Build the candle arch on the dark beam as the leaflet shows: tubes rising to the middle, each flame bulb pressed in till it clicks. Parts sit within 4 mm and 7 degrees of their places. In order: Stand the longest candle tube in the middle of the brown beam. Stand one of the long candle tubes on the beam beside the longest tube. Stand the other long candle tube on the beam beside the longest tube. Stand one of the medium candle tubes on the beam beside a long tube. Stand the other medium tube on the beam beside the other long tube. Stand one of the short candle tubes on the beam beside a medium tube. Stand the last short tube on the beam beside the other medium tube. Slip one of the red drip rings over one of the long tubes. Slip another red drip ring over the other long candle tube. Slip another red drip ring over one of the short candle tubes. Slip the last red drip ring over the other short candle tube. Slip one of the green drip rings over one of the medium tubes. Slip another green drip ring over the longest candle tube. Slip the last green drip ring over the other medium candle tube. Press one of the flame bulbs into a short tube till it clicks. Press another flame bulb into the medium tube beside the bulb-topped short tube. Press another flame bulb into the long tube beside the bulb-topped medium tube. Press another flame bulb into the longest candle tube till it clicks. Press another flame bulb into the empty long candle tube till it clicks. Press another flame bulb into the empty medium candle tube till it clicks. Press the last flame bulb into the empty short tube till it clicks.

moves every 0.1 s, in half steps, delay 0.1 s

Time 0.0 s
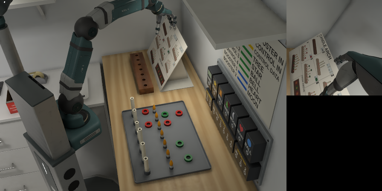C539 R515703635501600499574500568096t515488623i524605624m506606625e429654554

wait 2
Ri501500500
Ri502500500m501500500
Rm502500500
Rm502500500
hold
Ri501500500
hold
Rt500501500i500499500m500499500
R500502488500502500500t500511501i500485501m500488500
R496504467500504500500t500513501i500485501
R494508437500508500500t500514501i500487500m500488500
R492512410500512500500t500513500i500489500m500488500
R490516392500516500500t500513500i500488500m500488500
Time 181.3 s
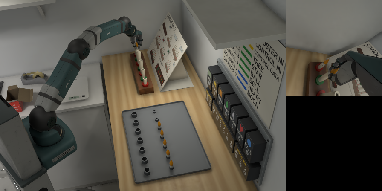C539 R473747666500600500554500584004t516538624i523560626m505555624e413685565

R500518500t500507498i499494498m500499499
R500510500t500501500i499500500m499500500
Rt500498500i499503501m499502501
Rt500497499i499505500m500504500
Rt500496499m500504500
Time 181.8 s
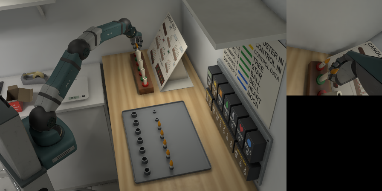C539 R473749666500600500554500584008t515536624i524562626m505557625e414686565

hold
Rt500497501i501500500m500503501
Rt500498501m501503501
R500488500t500494501i500503500m501507501
R500468498m501506500
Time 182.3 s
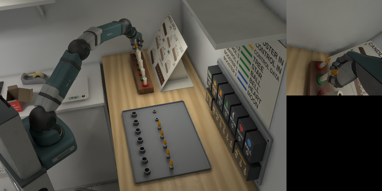C539 R473749666500600500554500584019t515530624i524565626m506563625e414686565

R500450498i500502500
R503440494
R505442478500502500500
R508452451500506500500
R514466423500508500500
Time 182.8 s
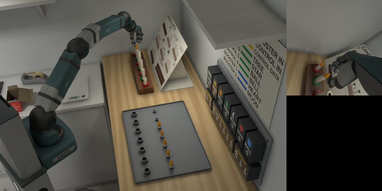C539 R474737663500600500555500584025t515527624i524567626m506567625e412679561

R518480402500510500500
R522492390500514500500
R522500386500514502500
R522506386498514502500
R524510386498514502500
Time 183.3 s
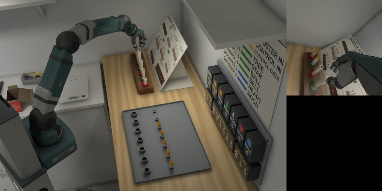C539 R478733636500600501564499577025t515527624i524567626m506567625e407662543

R524514384498516500500
R524516384498518500500
R524518384498518502500
R524518386498518500500
R524520386498518500500
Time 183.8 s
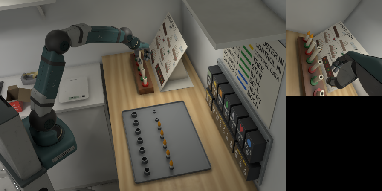C539 R484738604500600501576499565025t515527624i524567626m506567625e403654528

R524520384498520500500
R526522384500522500500
R524524386500522500500
R524526384498522502500
R524526384498522502500
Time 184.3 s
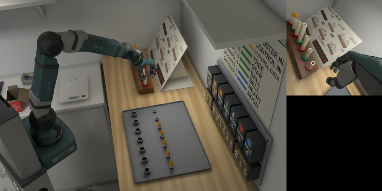C539 R490744575500600501587500549025t515527624i524567626m506567625e399650518

R524526386498522500500
R524526386498524500500
R524528384500524500500
R524532384498524500500
R524534386498524500500
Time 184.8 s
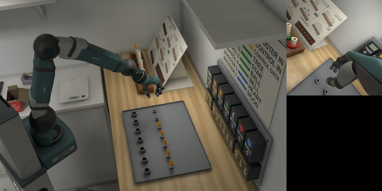C539 R495751549500600501595500532025t515527624i524567626m506567625e399649512

R524536388498524500500
R520536406500520500500
R512534433500514500500
R509526459498508500500
hold
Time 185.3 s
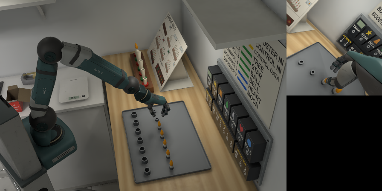C539 R499759528500600500599500515026t515527624i524567626m506567625e404651509

R503502492
hold
hold
R500524498
R498546500t500506500i500494500m500495500
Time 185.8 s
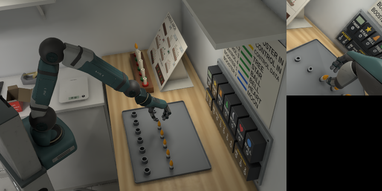C539 R499762526500600500599500514026t515527624i524567626m506567625e406651509

R500558500
R500554500i500493500m500495500
R498534500t500504500i500493500m500495500
Rt500504500m500495500
R500500500t500499500m500495500
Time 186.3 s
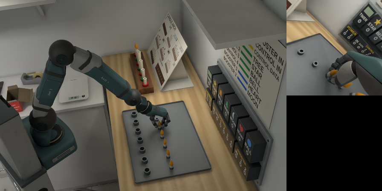C539 R499772526500600500599500515010t515533625i524558626m506559625e413654510

Rt500501500i499498499m500501500
Rt500501499
hold
R500492500
R500478500
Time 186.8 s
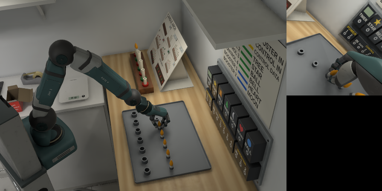C539 R499771526500600500599500514012t515532624i524558626m506560625e412654509

R498466514500498500500
R498462536500492500500
R496460562500486500500
R498458584500482500500
R498460598500480500500
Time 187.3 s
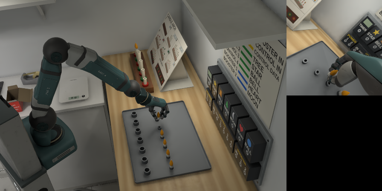C539 R499761540500600500597500525012t515532624i524558626m506560625e407652512

R497462606500478500500
R495462608500478500500
R494462610502478500500
R494464612502480500500
R492468610502480500500
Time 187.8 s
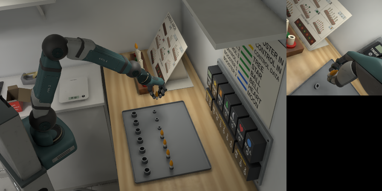C539 R498752564500600500591500542012t515532624i524558626m506560625e406652518

R490468610500480500500
R488466609500480500500
R488468611502482500500
R486470611502482500500
R484470611502482500500
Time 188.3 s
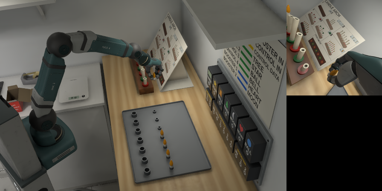C539 R496743595500600500581500558012t515532624i524558626m506560625e408655527

R484470609500482500500
R480470608500484500500
R478472608502484500500
R475474608502484500500
R473476607502484500500
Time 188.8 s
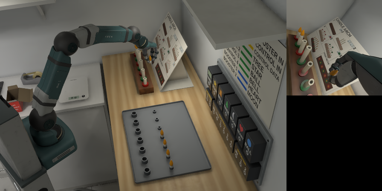C539 R491735623500600499571501570012t515532624i524558626m506560625e411662539

R469478607502484498500
R463482606502484498500
R453488601500484500500
R446496594500484500500
R450506574502486500500
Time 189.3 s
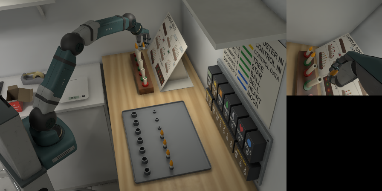C539 R480732649500600499560501580012t515532624i524558626m506560625e412671552

R460516547502490500500
R475516523
R489508509
hold
hold
